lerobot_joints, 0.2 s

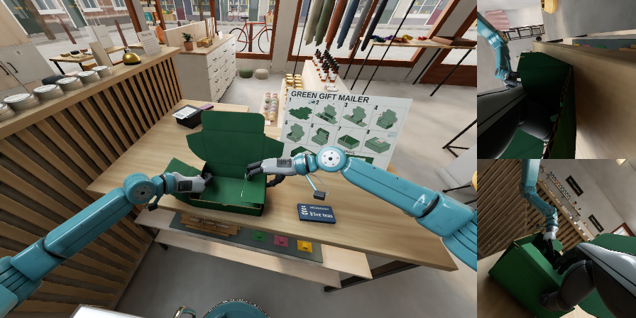R joints 69 37 -73 95 107 -40 -55, 498 -13 896, 12 40 -91, 2 91 41, 53, tips 15 12 124, 21 80 125, 4 80 125. L joints 17 47 -25 115 63 -35 -89, 518 191 855, 84 -6 -54, 8 100 1, 0, tips 14 -38 123, 17 -51 124, 4 -51 124. Torso joints 269. Base. Head 8 45. Camera 163 11 1327, 70 10 -71, 14 -99 0
{"right_j1.pos": 68.6, "right_j2.pos": 36.6, "right_j3.pos": -72.8, "right_j4.pos": 94.6, "right_j5.pos": 106.9, "right_j6.pos": -39.5, "right_j7.pos": -54.9, "right_grip.pos": 55, "right_thumb_x.pos": 14.9, "right_thumb_y.pos": 12.4, "right_thumb_z.pos": 124.4, "right_index_x.pos": 21.1, "right_index_y.pos": 80.4, "right_index_z.pos": 125.1, "right_middle_x.pos": 4.3, "right_middle_y.pos": 80.1, "right_middle_z.pos": 125.2, "left_j1.pos": 16.9, "left_j2.pos": 46.5, "left_j3.pos": -24.9, "left_j4.pos": 115.3, "left_j5.pos": 63.3, "left_j6.pos": -34.7, "left_j7.pos": -88.9, "left_grip.pos": 0, "left_thumb_x.pos": 14.0, "left_thumb_y.pos": -38.2, "left_thumb_z.pos": 123.4, "left_index_x.pos": 17.0, "left_index_y.pos": -50.6, "left_index_z.pos": 124.4, "left_middle_x.pos": 4.4, "left_middle_y.pos": -51.1, "left_middle_z.pos": 123.9, "t1.pos": 269.4, "forward.pos": 0.0, "left.pos": 0.0, "turn_left.pos": 0.0, "pan.pos": 8.0, "tilt.pos": 44.9}

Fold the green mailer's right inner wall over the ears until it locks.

{"right_j1.pos": 70.0, "right_j2.pos": 35.8, "right_j3.pos": -74.0, "right_j4.pos": 94.3, "right_j5.pos": 105.1, "right_j6.pos": -39.9, "right_j7.pos": -52.5, "right_grip.pos": 54, "right_thumb_x.pos": 15.0, "right_thumb_y.pos": 13.6, "right_thumb_z.pos": 124.3, "right_index_x.pos": 21.0, "right_index_y.pos": 80.0, "right_index_z.pos": 125.2, "right_middle_x.pos": 4.3, "right_middle_y.pos": 79.6, "right_middle_z.pos": 125.1, "left_j1.pos": 15.7, "left_j2.pos": 46.5, "left_j3.pos": -25.6, "left_j4.pos": 114.3, "left_j5.pos": 64.5, "left_j6.pos": -31.7, "left_j7.pos": -92.3, "left_grip.pos": 0, "left_thumb_x.pos": 17.5, "left_thumb_y.pos": -58.2, "left_thumb_z.pos": 115.4, "left_index_x.pos": 20.0, "left_index_y.pos": -35.6, "left_index_z.pos": 117.4, "left_middle_x.pos": 4.6, "left_middle_y.pos": -47.5, "left_middle_z.pos": 121.9, "t1.pos": 268.9, "forward.pos": 0.0, "left.pos": 0.0, "turn_left.pos": 0.0, "pan.pos": 8.0, "tilt.pos": 44.9}
